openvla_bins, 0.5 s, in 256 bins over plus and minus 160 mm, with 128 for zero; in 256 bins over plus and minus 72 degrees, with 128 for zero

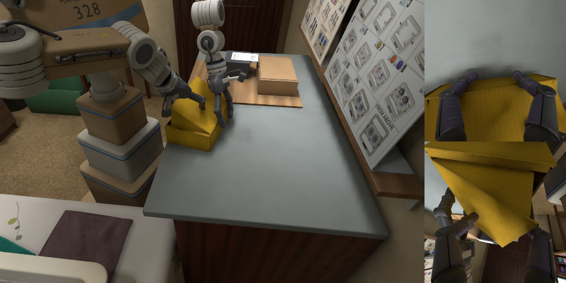R -67 -109 776, 32 28 90, -93 -10 36, 63, tips 0 -39 146, 0 41 147. L 46 -75 807, 21 90 39, -36 44 -82, 64, tips 0 41 146, 0 -40 147. Base. Camera 535, 1 -74 -67

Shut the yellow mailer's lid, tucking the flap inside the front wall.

115 123 130 136 116 141 113 128 129 128 128 130 128 128 128 128 128 128 128 128 128 128 128 128 128 128 128 128 128
